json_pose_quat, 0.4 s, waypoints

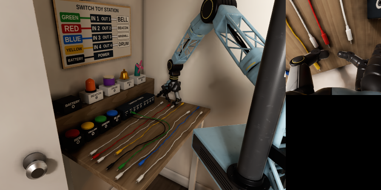R 821 85 7, 5 2 -100, 92 38 5, 23, tips 0 -24 158, 30 124 157, 0 22 160, -30 122 160. Base. Camera -346 504 528, 92 -17 -35, -18 -98 0
{"arm": {"position": [0.821, 0.085, 0.007], "rotation": [0.016, 0.558, 0.829, 0.022], "gripper": 0.023, "thumb": [0.000, -0.024, 0.158], "index": [0.030, 0.124, 0.157], "middle": [0.000, 0.022, 0.160], "ring": [-0.030, 0.122, 0.160]}, "base": [0.000, 0.000, 0.000]}

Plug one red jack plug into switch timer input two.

{"arm": {"position": [0.802, 0.102, 0.003], "rotation": [0.017, 0.558, 0.829, 0.023], "gripper": 0.022, "ring": [-0.030, 0.126, 0.156]}}
